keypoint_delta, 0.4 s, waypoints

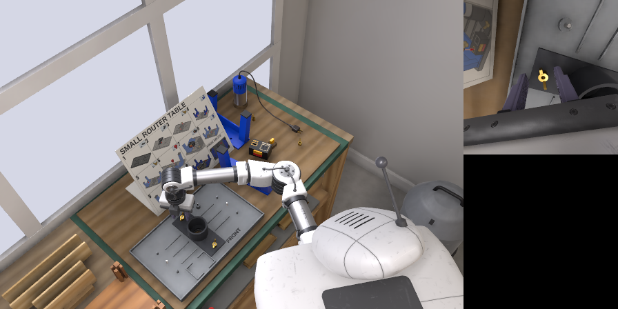R -233 1340 794, 0 100 0, 98 0 -20, 42. Base. Camera 1392, -3 78 62, 100 4 0

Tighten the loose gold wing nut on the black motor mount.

R475493484 B500500500
